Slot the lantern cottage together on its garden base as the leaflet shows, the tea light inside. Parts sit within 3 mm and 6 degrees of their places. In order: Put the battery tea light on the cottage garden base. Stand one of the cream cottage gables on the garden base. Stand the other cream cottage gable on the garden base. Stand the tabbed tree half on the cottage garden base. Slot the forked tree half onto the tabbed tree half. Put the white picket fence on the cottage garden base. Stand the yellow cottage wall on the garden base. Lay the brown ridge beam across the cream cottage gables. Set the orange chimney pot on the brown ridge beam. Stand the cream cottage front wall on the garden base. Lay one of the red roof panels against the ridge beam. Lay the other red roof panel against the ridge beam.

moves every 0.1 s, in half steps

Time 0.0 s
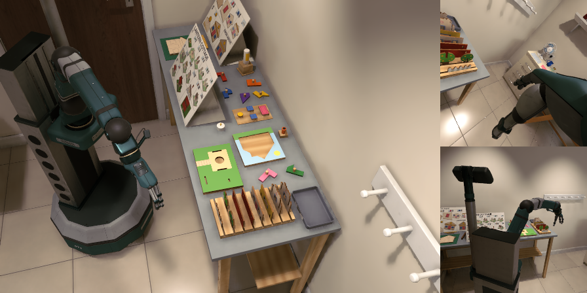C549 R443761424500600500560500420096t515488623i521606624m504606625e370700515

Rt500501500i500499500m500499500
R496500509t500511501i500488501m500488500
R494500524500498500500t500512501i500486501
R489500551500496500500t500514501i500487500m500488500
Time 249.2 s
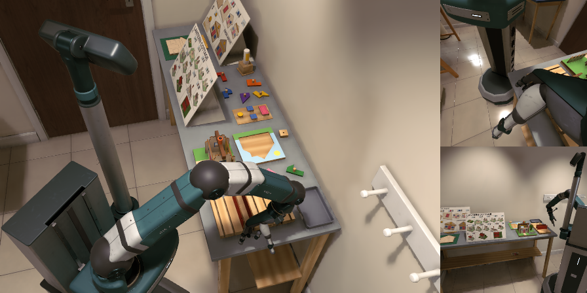C549 R530798399502580440414532540071t515488623i515606624m506544574e492694389

B500500580
B500500577
B500500572
B500500567
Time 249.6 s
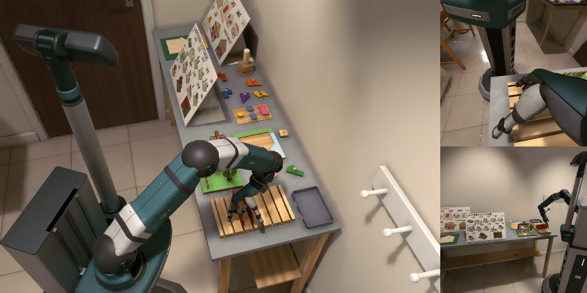C549 R520798423515580442408532521071t515488623i515606624m506544574e486694405

B500500562
B500500556
R502498498 B500500549
B500500542
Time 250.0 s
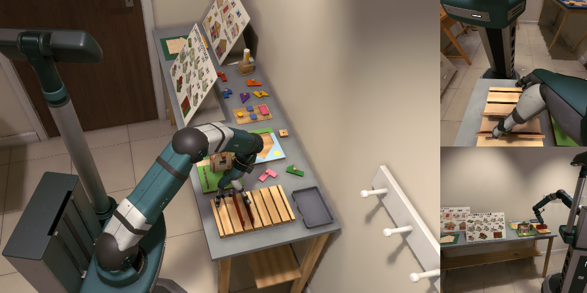C549 R511797439524580445406532506071t515488623i515606624m506544574e479694416

R502500498 B500500535
B500500527
B500500519
B500500510
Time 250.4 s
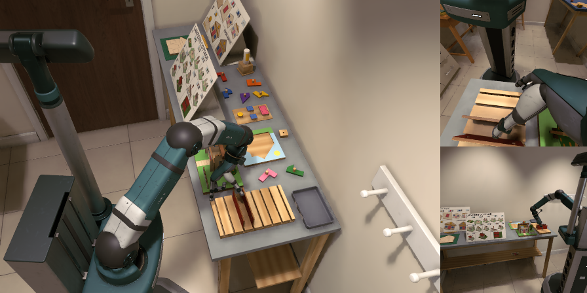C549 R505797445528580447405532499071t515488623i515606624m506544574e475694421

R502500498
hold
hold
hold
R502500502498498504500t501504501i500496501
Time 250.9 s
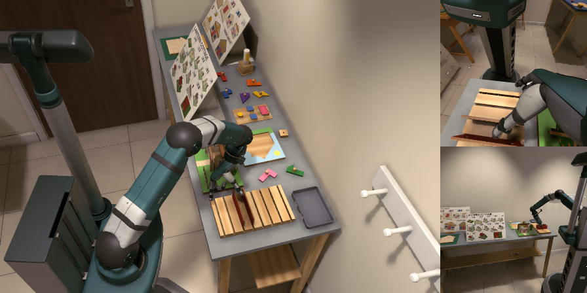C549 R505798445528580447405532499071t515488623i515606624m506544574e474694422

R506500506498494508500t501511501i500489501
R512500514496492512500t500515501i500487501
R514498518494488516500t500513500i500487500
R517500522491486522500t500511500i500487500
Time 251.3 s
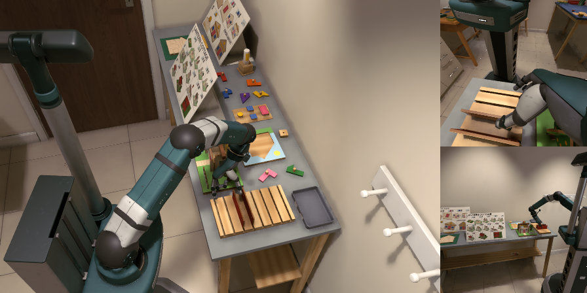C549 R508797448524581446403524493049t515503625i515591625m506544574e477699424

R519500527489484526500t500513500i500487500
R519500527491484526500t500513500i500487500
R517500524491486524500t500511500i500488500
R511500520493490520500t500509500i500488500
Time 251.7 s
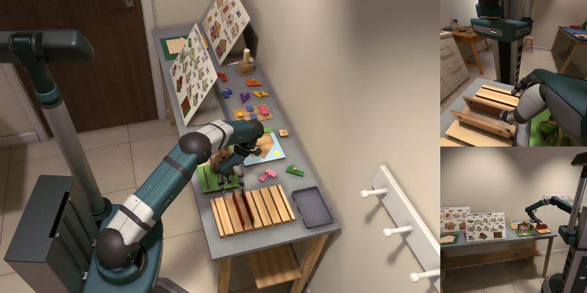C549 R511797453516581443402506481026t515518625i515574625m506544574e481714430

R508502516496492514500t500508500i500489500
R504500510498494510500t500510500i500496500
R502500506498496506500t500506500i500495500
Rt500504500
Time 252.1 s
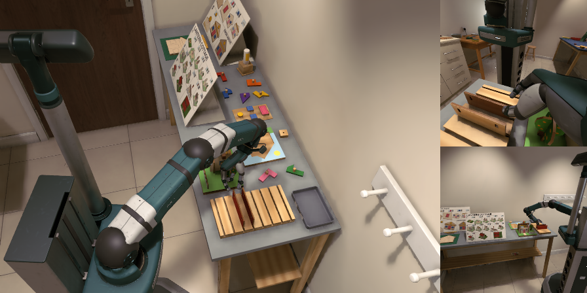C549 R513797455511581442403497477011t515528625i515565625m506543574e482722432

Rt500501499i500498499
Rt500505499i500496499m500500498
R500500500500500500500t500502500i500499500m499500500
Rt500503500i500497500m500500498
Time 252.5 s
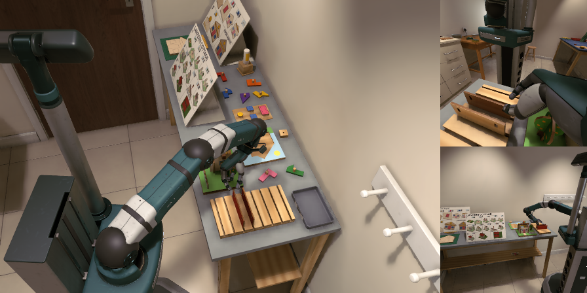C549 R513797455511580442403497477005t516531624i516561625m506544573e482722432

Rm500500497
Rt499500500i500502500m500500501
hold
Rt500499500
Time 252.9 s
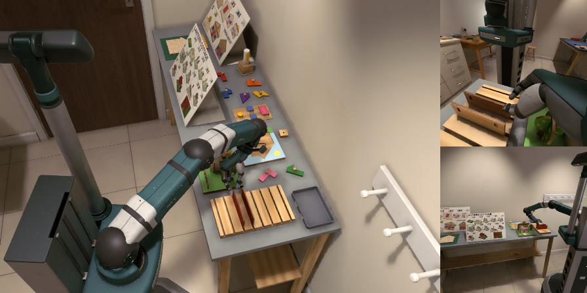C549 R513797455511580442403497477005t515532624i516561625m506543573e482722432

hold
R500502500
R502514500
R502530498
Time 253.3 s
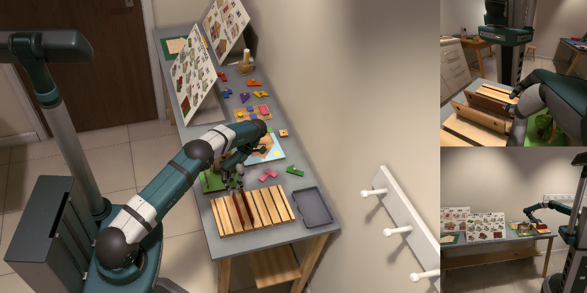C549 R513799455511580442403497477006t515532624i516562625m506544574e482723432

R500544498
R500548500
R500538500
R500524500500500500500
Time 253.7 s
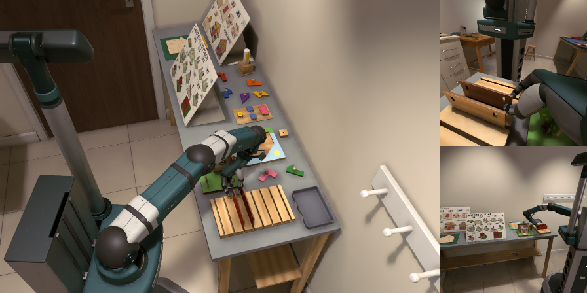C549 R513808455511580441403497477006t515532624i516562625m506544574e483730433

R500512498
hold
R500500500
hold
Rt500504500i500497500
hold
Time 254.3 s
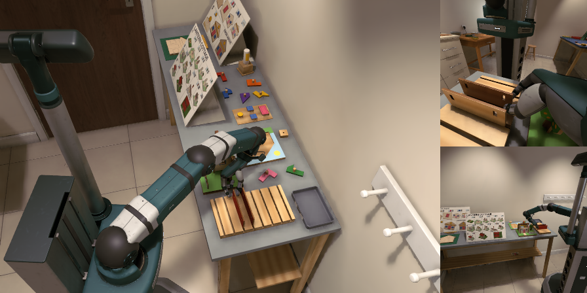C549 R513809455511580441403497477005t515532624i516562625m506544574e483731433

Rt500504500
Rt500504500i500497500
Ri500497500
Rt500504500i500497500
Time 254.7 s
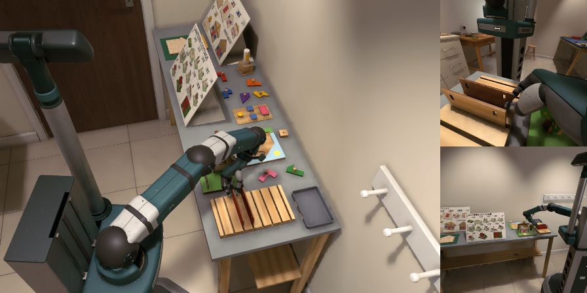C549 R513809455511580441403497477000t515537624i516558625m506544574e483731433

Rt499504500i500497500
Rt499500500i500496500
Rt500502499i500498499
Rt501509497i501493497m500500498
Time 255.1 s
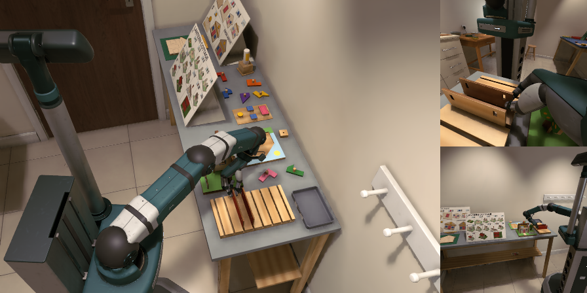C549 R513809455511580441403497477000t515538624i516556625m506544574e483731433

Rt502515494i502488495m500500497
Rt502515494i502487495m500500497
Rm500500497
Rt501513495m500500497
Rm500500497
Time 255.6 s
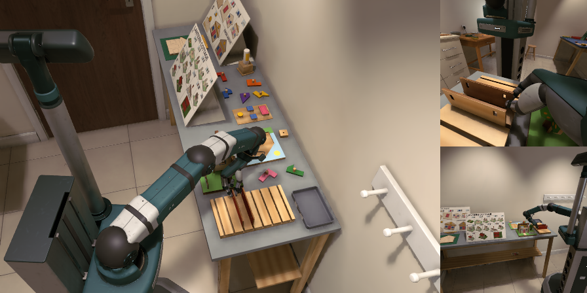C549 R513809455511580441403497477000t515541624i516555625m506544569e483731433

Rm500500497
R500498500
R500486500m500500497
R500470498
R500454498m500500497
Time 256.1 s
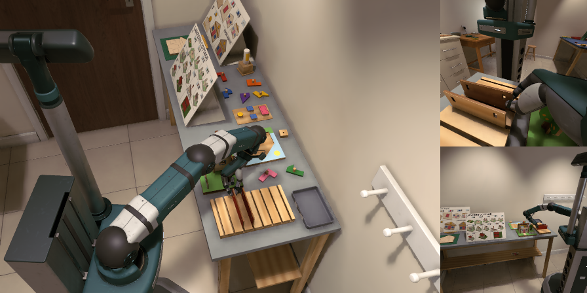C549 R513806455511580441403497477000t515541624i516555625m506544566e483729433

R498444498
R496424498500502496500
R490404496502504490500t502513495m500501499
R478394491505508480500
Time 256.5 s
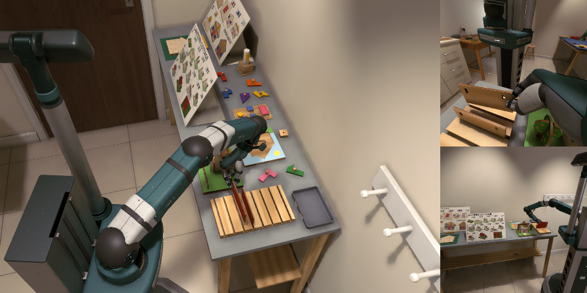C549 R512791455513580442402500478000t515541623i516555625m506544564e481715430

R468394487507514470500
R462394483507518466500
R462394481509518468500
R466396481511520468500
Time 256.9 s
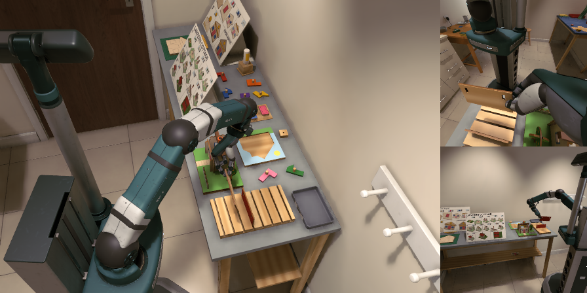C549 R505769452525579445403523489000t515541623i516555625m506545563e470689421

R466396481513520468500
R466394481513522470500
R464394483513522470500
R466398483515524472500
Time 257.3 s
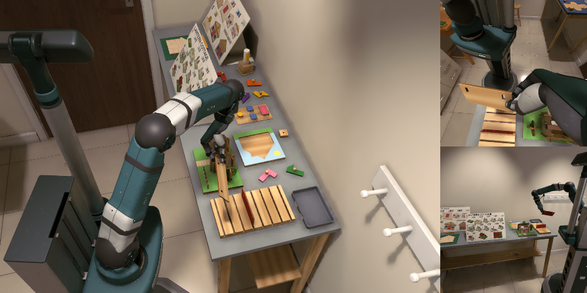C549 R498747449534578448411544507000t515541623i516555625m506545563e457671407

R468402485517524474500
R478426495517524476500
R490454510519526476500
R499480522519528478500
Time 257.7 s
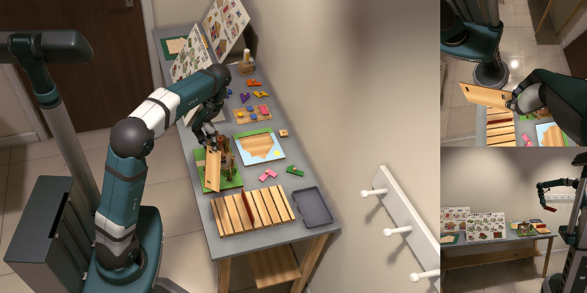C549 R493732448540578451423557529000t515541623i516555625m506545563e448663395

R503494526519528480500
R505500526520528483500
R507500526522528483500
R507498526522528483500
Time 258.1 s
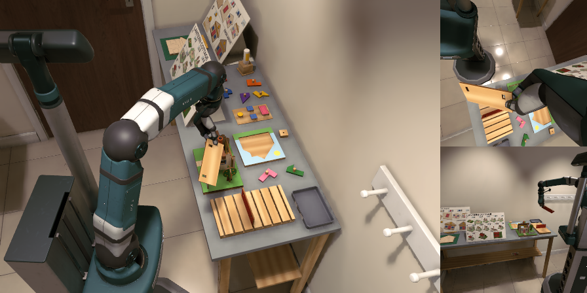C549 R494731454541579454440561551000t515541623i516555625m506545563e445661391

R505498526524528485500
R505498528524526487500
R505500526524526487500
R507500526526528489500
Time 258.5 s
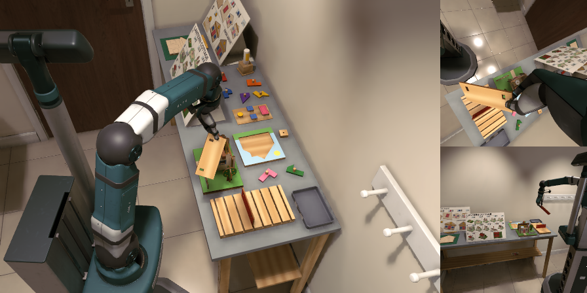C549 R495731460540582460458556572000t515541623i516555625m506545563e443660388

R505498526528528489500
R505498526528528491500
R503498526528526493500
R505498526528526493500
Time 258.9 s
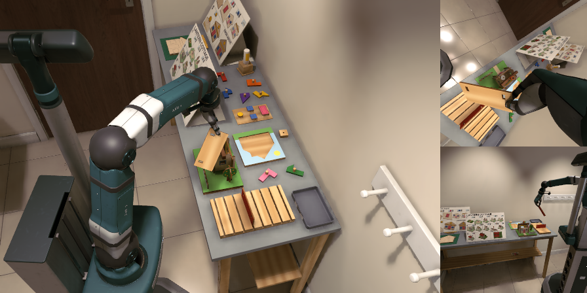C549 R497731466538587468478542588000t515541623i516555625m506545563e440659384

R505498526530526495500
R503500526530526497500
R503498526530524497500
R505498526532524497500
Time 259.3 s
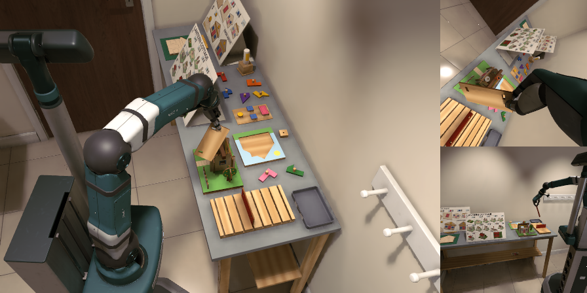C549 R498731472536591480496523597000t515541623i516555625m506545563e438658380

R505500524532524499500
R505500524532522501500
R503500524534522501500
R503498524534520501500
